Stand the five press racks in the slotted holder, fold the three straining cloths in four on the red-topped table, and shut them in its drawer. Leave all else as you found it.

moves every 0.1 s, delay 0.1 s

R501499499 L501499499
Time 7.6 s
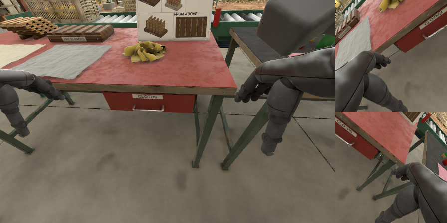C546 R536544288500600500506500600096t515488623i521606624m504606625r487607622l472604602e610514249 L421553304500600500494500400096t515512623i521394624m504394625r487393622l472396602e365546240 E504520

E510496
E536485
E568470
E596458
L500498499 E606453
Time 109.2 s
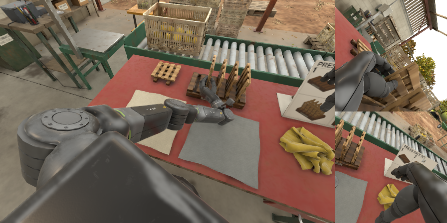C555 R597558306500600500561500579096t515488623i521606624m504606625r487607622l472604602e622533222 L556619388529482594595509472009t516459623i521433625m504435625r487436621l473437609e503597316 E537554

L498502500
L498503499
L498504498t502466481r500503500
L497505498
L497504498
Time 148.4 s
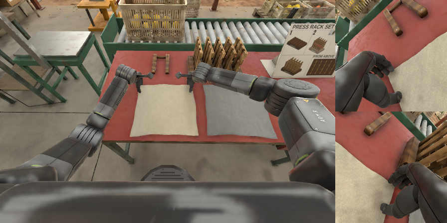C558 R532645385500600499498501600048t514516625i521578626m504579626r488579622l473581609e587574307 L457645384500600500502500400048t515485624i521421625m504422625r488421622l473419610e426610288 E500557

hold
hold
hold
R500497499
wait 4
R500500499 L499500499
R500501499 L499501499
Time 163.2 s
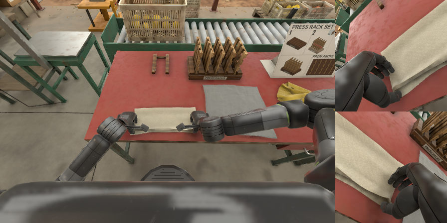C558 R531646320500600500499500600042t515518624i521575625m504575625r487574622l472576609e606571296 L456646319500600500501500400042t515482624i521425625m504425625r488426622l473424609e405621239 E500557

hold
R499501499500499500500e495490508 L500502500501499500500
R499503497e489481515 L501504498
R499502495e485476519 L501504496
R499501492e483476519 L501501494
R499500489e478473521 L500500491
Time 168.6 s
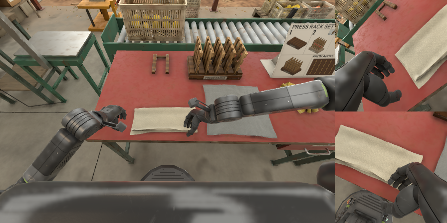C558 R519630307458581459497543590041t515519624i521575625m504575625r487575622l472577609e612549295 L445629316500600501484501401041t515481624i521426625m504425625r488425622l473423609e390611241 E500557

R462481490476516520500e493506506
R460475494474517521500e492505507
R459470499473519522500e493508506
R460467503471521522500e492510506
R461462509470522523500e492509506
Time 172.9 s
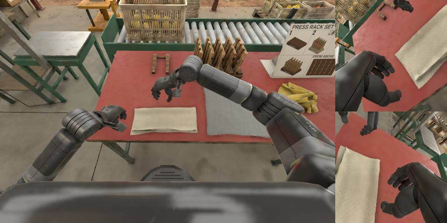C558 R493623346500600500406500533041t515519624i521575625m504575625r487575622l472577609e584585304 L445630316500600501484501401041t515481624i521426625m504425625r488425622l473423609e390611240 E500557

R490500500500498500500t499500500i501500500m500500501l500499500 L501499499500508500500t500498500i500502500m500502500
R484501499500496500500t500504500i500498500m500499500 L501500499500512500500t500492499i500504500
R479501499500495500500t500499500i500499500m500499500 L501500498500515500500t500502500i500499500m500500501
R479501499500495500500m500498500 L501501498500516500500i500500501m500501500
R480502500500495500500 L502501498500516500500i500499500
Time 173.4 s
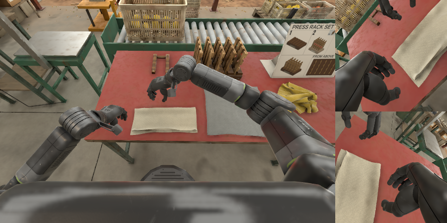C558 R486624346500600500404500528035t515523624i521572625m504573625r487573622l472575609e578585306 L446630316500600501469501405032t515475624i521429625m504427625r488427622l473425609e386608240 E500557

R481504500500495500500 L503501498500516500500t500502501m500501500
R482504500500495500500 L504501499500516499500
R483505499500495501500 L504501499500517499500
R484505499500495501500 L504502499500517500500
R484507499500495500500 L505502499500516500500
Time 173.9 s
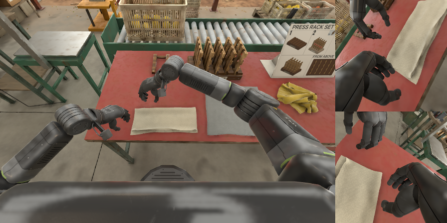C558 R476626346500600499402500520036t515521624i521572625m504572625r487573622l472575609e569586308 L447631315500600501443501418036t515479625i521428625m504428625r488427622l473425609e380601241 E500557

R485507499501495500500 L505503500500516500500
R486507499501495500500 L505503500500516500500
R488507499500495500500 L506504500500516500500
R488507499500495500500 L506504499500516500500
R489508499500495501500 L506504499500516500500
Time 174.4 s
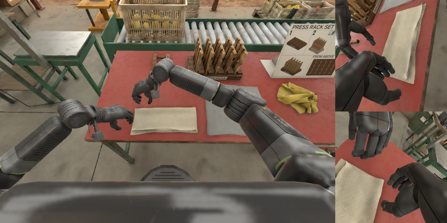C558 R468630346500600500401501510036t515521624i521572625m504572625r487573622l472575609e560586309 L449633315500600500422500437036t515479625i521428625m504428625r488427622l473425609e377597246 E500557

R490508499500495501500 L506504499499517500500
R491509499500495500500 L507504500500517500500
R492510499 L507505500500516500500
R492511499500498500500 L508507500500516500500
R494512498500498500500 L509510501500516500500
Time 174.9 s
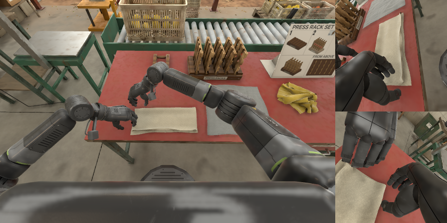C558 R463635346500600499400500502036t515521624i521572625m504572625r487573622l472575609e553588308 L452636315500600500407500463036t515479625i521428625m504428625r488427622l473425609e379597251 E500557

R494514497 L511513502500516500500
R495516496500498500500 L512515503500516500500
R496516497 L512515504500515500500
R497513497501499501500 L510513503500512500500
R499509498 L507509502500509500500
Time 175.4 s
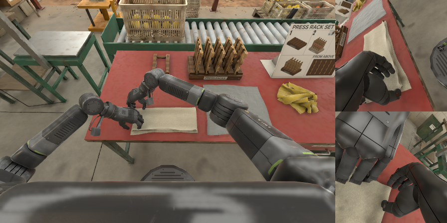C558 R459643344501600499400501499036t515521624i521572625m504572625r487573622l472575609e549590307 L457643317500600500400500490036t515479625i521428625m504428625r488427622l473425609e384601259 E500557

R500504498 L504504500
R500500499500500500500
L501499499500500500500
hold
R501499499
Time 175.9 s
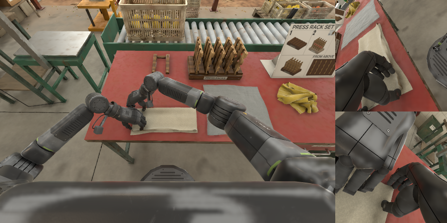C558 R459646344500600500400500499036t515521624i521572625m504572625r487573622l472575609e548592306 L459646318500600500400500498036t515479625i521428625m504428625r488427622l473425609e386603261 E500557

hold
hold
R502499498 L501499498
hold
hold
R501498499
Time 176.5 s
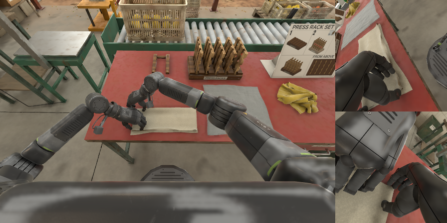C558 R459646344500600500400500499036t515521624i521572625m504572625r487573622l472575609e548592306 L459646317500600500400500498036t515479625i521428625m504428625r488427622l473425609e386603261 E500557

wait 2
R501500499 L501500499
R501501499 L501501499
R501502499 L501502499
R501502499 L501502500
R501503499 L501502500
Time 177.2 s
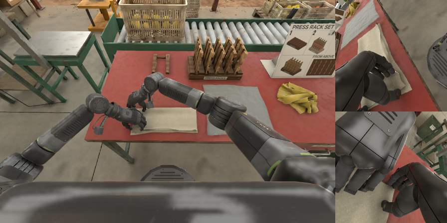C558 R459646344500600500400500499036t515521624i521572625m504572625r487573622l472575609e548592305 L459646317500600500400500498036t515479625i521428625m504428625r488427622l473425609e387603261 E500557

R501503499 L501502499
R501502500 L501502499
R501502500 Li500500501
R501502499 L501501499
R500502499 L501501499
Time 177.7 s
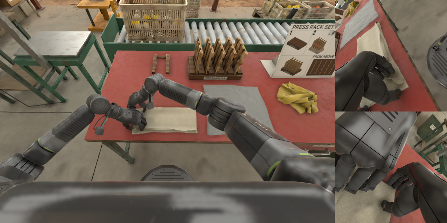C558 R459648344500600500400500499036t515521624i521572625m504572625r487573622l472575609e548593305 L459648317500600500400500498036t515479625i521428626m504428625r488427622l473425609e387603261 E500557

R500502499 L501501499
R501503499m500499500r500498500l500499500 L501501499t500498500i500502500m500502500r500502500l500501500
Rt500502500i500499500r500495500l500494500 L501502499t500496499i500504499r500506500l500506500
Rt501513498i500494499m500498500r500495500 L501503500t500499500i500502500m500501500r500504500l500504500
Rt502523494i500489498m500495499 Lt500499500i500501500m500501500r500500499l500501500
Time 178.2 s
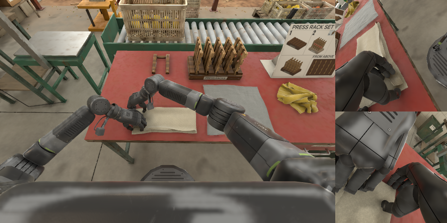C558 R459649344500600500400500499034t515522624i521572625m504571625r487570622l472572609e547593305 L459649318501600500400501498032t515477624i521430626m504429625r488431622l473428609e387604261 E500557

R501503499t502527491i500486496m500493498r500497500l500497500 Li500502500m500501500r500500499l500501500
Rt502525490i499486496m500491498r500496500l500496500 Lt500498500r500503500l500503500
Rt501512496i499491498r500495500l500496500 Lt500491498i500506499m500502500r500505500l500505500
R502502500t500502501i500495500m500497501r500496500l500496500 Lt500497500i500502500r500500501l499500500
Rt500497502i500496500m500499501r500496500l500496500 Lt500493499i500504499r500503500l500503500
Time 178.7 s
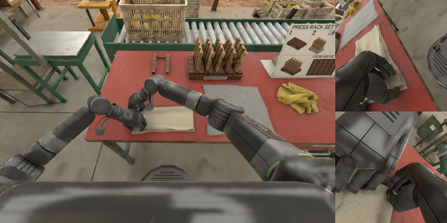C558 R459649344500600500400500499000t517546618i520561623m504562623r487563622l472566609e547593305 L459649318501600500400501498025t515472624i521433625m504432625r488435621l473432609e387604261 E500557

Rt499494503i500498500m500499501r500496500l500496500 Lt501490498i500506499m500502500r500503500l500503500
Rt499493503r500496500l500496500 Lt501487496i500508498m500503499l500504500
Rt499493503i500499500m500500501r500499500l500499500 Lt502483494i500511497m500505499r500503500l500503500
Rt499489504i500504502m500503502r500504500l500503500 Lt501487495m500505499r500503500l500503500
Rt499493503i500504501r500500499l501500500 L500501499t502482492i499512496m500506498
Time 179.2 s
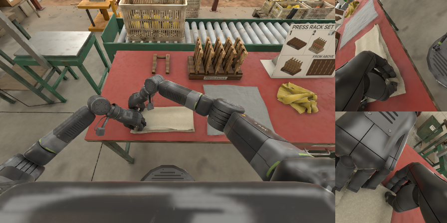C558 R459649344500600500400500499004t516540621i521559624m504560623r487559622l472561609e547593305 L459649318501600500400501498003t517457620i521441623m504437623r488438622l472436609e387604261 E500557

Rt500500501i500501500m500501501r500498500 L500501499t501486494m500505499r500502500l500502500
Rt500504499i500497499l500497500 L500502499t501487495i499510497r500502500l500502500
Rt500502500i500498500 Lt501490496i500509497r500502500l500502500
Rt499499500 Lt501493498i500508498m500502500r500502500l500502500
Lt500496499i500507499r500502500l500502500
Rt501511496i500493498m500497500r500499500l500499500 Lt502484493i500513496m500505499
Rt503525488i500486494m500493498 L500502500t504471482i499521491m501510496r500502500l500502500
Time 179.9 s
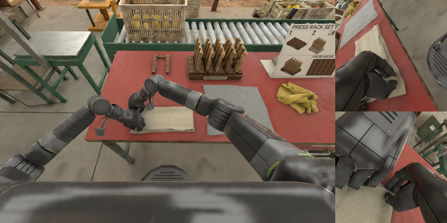C558 R459649344500600500400500499006t516539622i521560625m504560624r487558622l472560609e547593305 L459649318501600500400501498001t517456620i520441624m504440624r488442622l473440609e387604261 E500557

Rt505535480i499480491m501490497 L500502500t504469481
Ri499479491 Li498522490
Rm500491496r500499500l500499500 Lt505472483i494520491m500509496r500502500l500502500
Rt505531480i499478490m500490496r500498500l500498500 Li495520491
R501503499t504531481 Lt507473483i498522490m500510496r500502500l500502500
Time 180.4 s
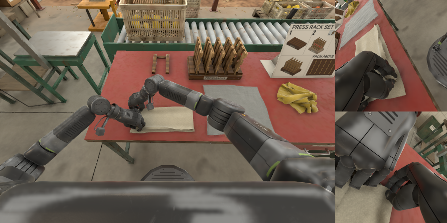C558 R459649344500600500400500499000t517545621i524559625m505558624r487557622l472559609e547593305 L459649318501600500400501498000t513452619i522443624m504442623r488444622l473442609e387604261 E500557

Rt504531481i494479491m501489496r500498500l500498500 Lt506472483m500511496r500502500l500502500
Ri492482492 Li496521490
R502502500t506530481 Li499522490
Ri501477490m501488495r500499500l501499500 Li500523489m502512495r500502500
Rm501488495 Lt509472482m502513495l500501500
